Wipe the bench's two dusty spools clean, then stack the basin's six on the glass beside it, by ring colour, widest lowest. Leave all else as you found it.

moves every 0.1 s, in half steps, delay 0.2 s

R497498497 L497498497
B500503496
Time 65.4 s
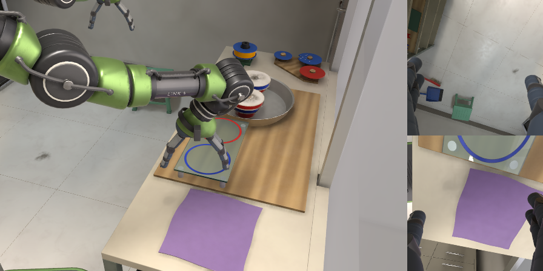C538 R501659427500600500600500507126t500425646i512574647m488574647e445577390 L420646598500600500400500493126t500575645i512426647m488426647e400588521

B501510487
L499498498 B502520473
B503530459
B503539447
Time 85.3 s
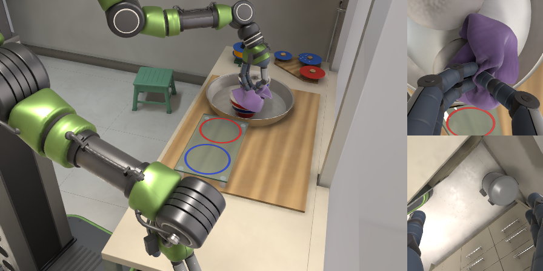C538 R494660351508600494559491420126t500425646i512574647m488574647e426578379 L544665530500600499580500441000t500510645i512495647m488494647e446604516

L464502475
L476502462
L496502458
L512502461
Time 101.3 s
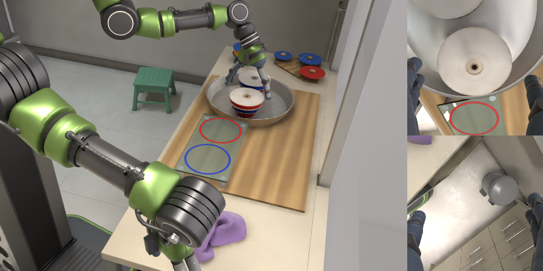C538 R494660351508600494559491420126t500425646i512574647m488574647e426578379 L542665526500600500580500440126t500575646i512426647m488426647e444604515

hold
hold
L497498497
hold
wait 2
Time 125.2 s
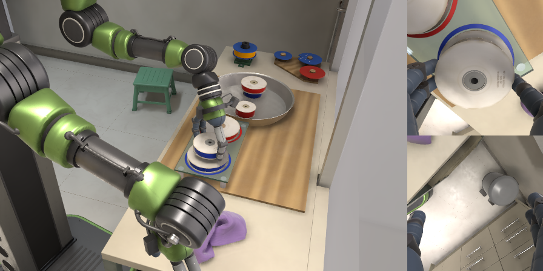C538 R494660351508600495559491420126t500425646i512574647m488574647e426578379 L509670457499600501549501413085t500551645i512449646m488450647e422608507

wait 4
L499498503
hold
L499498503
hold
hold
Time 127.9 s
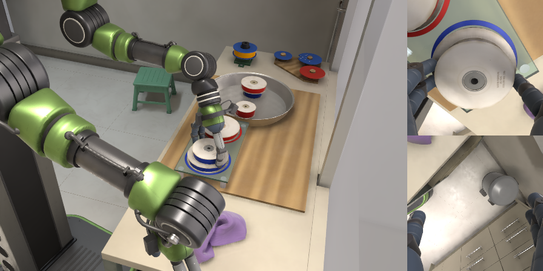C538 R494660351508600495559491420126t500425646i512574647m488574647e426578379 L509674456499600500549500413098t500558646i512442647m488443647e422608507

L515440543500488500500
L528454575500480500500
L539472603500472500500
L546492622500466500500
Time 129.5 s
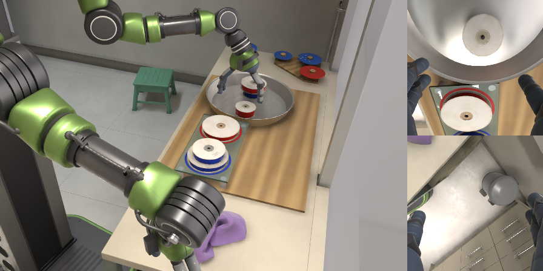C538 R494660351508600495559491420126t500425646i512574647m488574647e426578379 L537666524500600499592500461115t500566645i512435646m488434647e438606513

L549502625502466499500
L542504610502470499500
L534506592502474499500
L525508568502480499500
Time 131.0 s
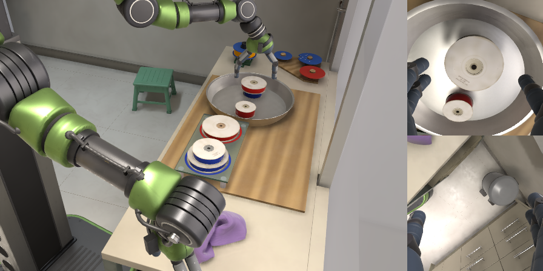C538 R494660351508600494559491420126t500425646i512574647m488574647e426578379 L551669557500600500600500492115t500566645i512435646m488434647e455599524

L497496497
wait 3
L497510499
L497522499
L497536499
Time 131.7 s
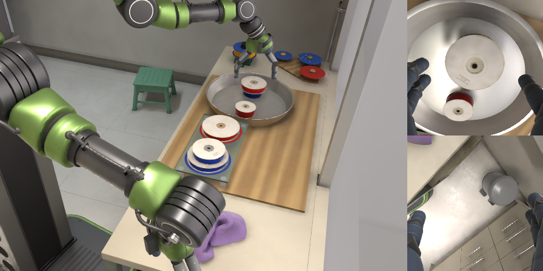C538 R494660351508600494559491420126t500425646i512574647m488574647e426578379 L551669557500600500600500492115t500566645i512435646m488434647e455599524

L497544499
L497542499
L497534499
L498520501
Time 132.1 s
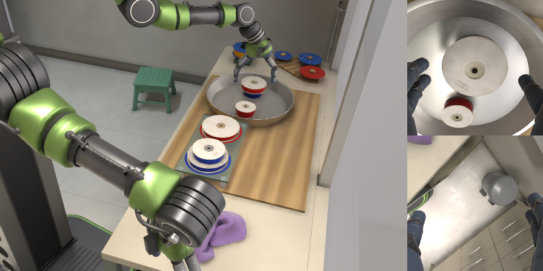C538 R494660351508600494559491420126t500425646i512574647m488574647e426578379 L551675557500600500600500492115t500566645i512435646m488434647e457599525

hold
L496502500
hold
hold
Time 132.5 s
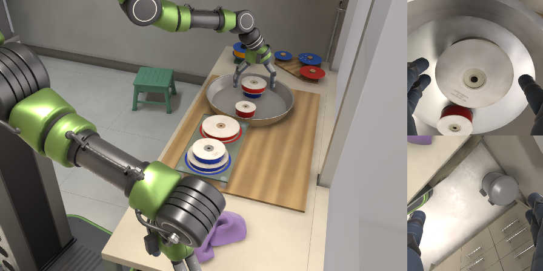C538 R494660351508600494559491420126t500425646i512574647m488574647e426578379 L551679557500600500600500492115t500566645i512435646m488434647e457598525

hold
Lt500496500i500505500m500504500
Lt500488500i500513500m500512500
Lt500488500
Lt500488500i500512500m500511500
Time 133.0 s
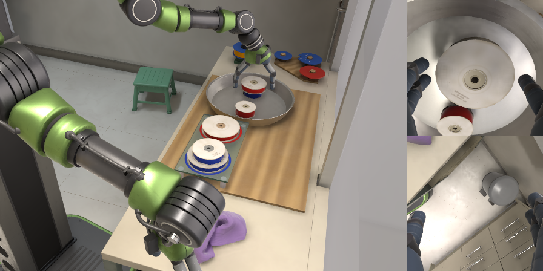C538 R494660351508600494559491420126t500425646i512574647m488574647e426578379 L551679557500600500600500492110t500564646i512437646m488437647e457598525

Lt500495500i500506500m500510500
Lt500495500i500506500m500505500
Lt500499500i500501500m500499500
Lt500495500i500504500m500502500
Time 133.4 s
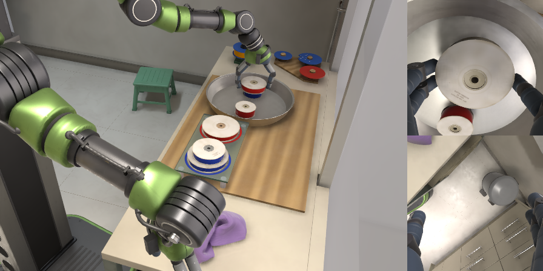C538 R494660351508600494559491420126t500425646i512574647m488574647e426578379 L551679557500600500600500492087t500553645i512448646m488450647e457598525

Lt500490500i500507500m500506500
Lt500487500i500510501m500509500
L497494499
L495486493500502500500t500487500i500512500m500510500
L491476482500506500500i500512500
L481470462500512500500
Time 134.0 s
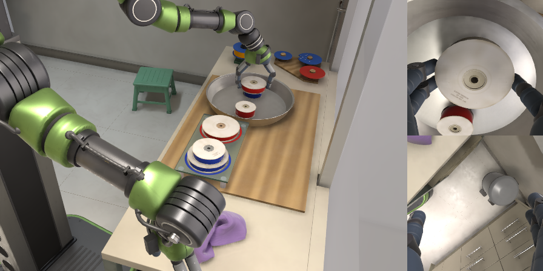C538 R494660351508600494559491420126t500425646i512574647m488574647e426578379 L551679557500600500600500492085t500551645i512448647m488450647e457599525

L471468443500520500500
L459468417500528500500
L451472399500536500500
L443476383498542501500
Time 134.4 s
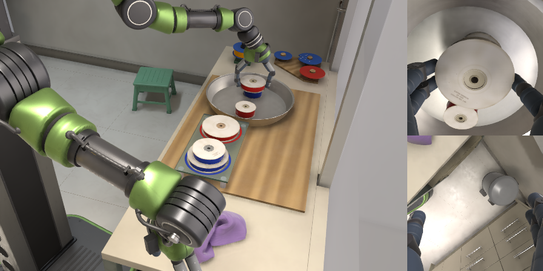C538 R494660351508600494559491420126t500425646i512574647m488574647e426578379 L548675551500600500599500484085t500551645i512449646m488450647e451602521

L439480374498546501500
L435484369498548501500
L434486367498548501500
L434488367500548500500
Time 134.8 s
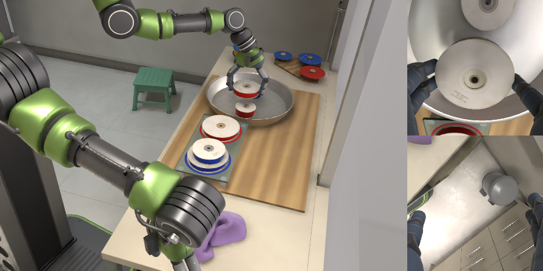C538 R494660351508600494559491420126t500425646i512574647m488574647e426578379 L539671532499600500592501462085t500551645i512449646m488450647e439606514

L437488368498546501500
L439490374498546501500
L443492383498542501500
L449496398498536501500
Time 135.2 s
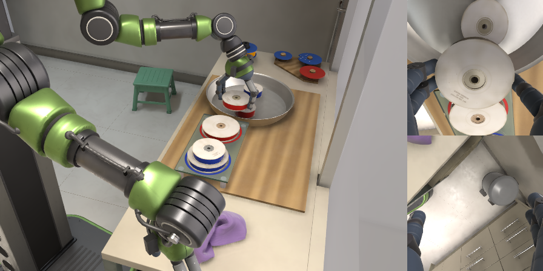C538 R494660351508600494559491420126t500425646i512574647m488574647e426578379 L530670513500600501581501441085t500551645i512449646m488450647e431607510

L458498416498530501500
L469502439498522501500
L477506459498516501500
L487506477
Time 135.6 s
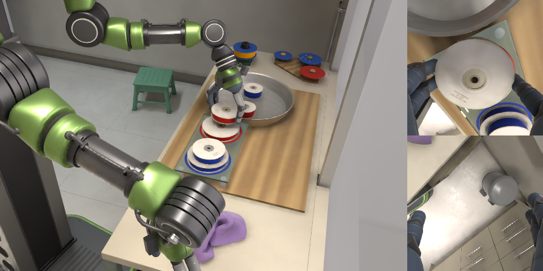C538 R494660351508600494559491420126t500425646i512574647m488574647e426578379 L521669494499600501565501424085t500551645i512449646m488450647e423608508

hold
hold
hold
hold
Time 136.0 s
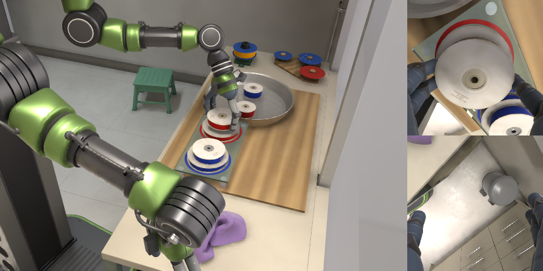C538 R494660351508600495559491420126t500425646i512574647m488574647e426578379 L519670490499600500561501421085t500551645i512449646m488450647e423608508

hold
hold
L499500503
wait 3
L498506501
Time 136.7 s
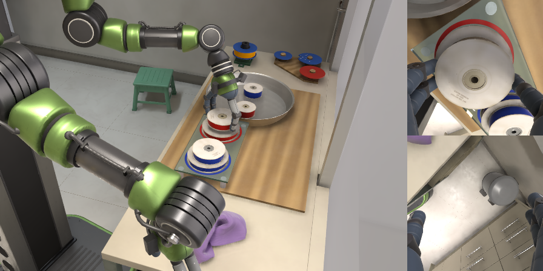C538 R494660351508600495559491420126t500425646i512574647m488574647e426578379 L519670490499600500561501421085t500551645i512449646m488450647e423608508

L496514501
L496520501
L496522501
hold
hold
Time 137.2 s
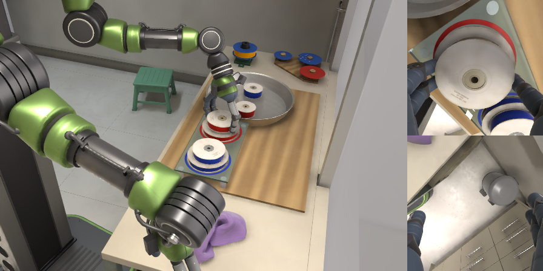C538 R494660351508600495559491420126t500425646i512574647m488574647e426578379 L519673490499600500561501421085t500551645i512449646m488450647e423608508

hold
hold
Lt500491500i500509500m500507500
L498500501t500497500i500503500m500503500
Lt500501500i500499500m500499500
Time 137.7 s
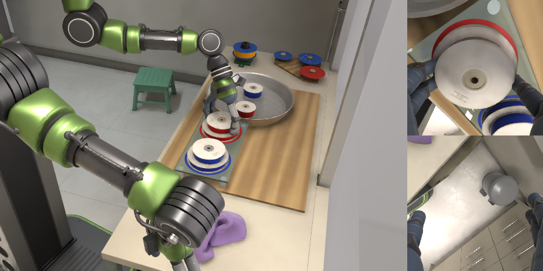C538 R494660351508600495559491420126t500425646i512574647m488574647e426578379 L519674490499600500561501421087t500552645i512448646m488449646e423608508

Lt500502500i500498500m500498500
Lt500503500i500497500m500497500
L498496501t500504500i500496500m500496500
L499484503t500512500i500489500m500487500
L501472508499498498500t500512500i500489500m500486500
L512464525499494498500m500491500
L527464545500490500500i500497500
